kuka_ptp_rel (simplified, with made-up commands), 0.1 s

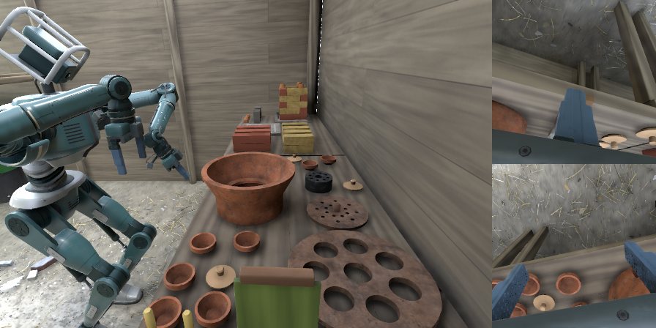R joints 108 52 -88 105 -75 102 -125, 429 -233 259, 0 0 -100, 0 100 0, 110. L joints 100 22 -120 115 58 -75 113, 458 97 58, 49 15 -86, -20 98 6, 0. Torso joints 299. Base. Camera 835 -903 527, -10 92 -38, 99 9 -5

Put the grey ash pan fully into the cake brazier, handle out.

R: PTP_REL {A1 0.02, A2 0.01, A3 0.01, A4 0.06, A5 0.01, A6 0.00, A7 0.05}
L: PTP_REL {A1 1.48, A2 0.83, A3 1.01, A4 0.53, A5 1.70, A6 -0.48, A7 -1.35}
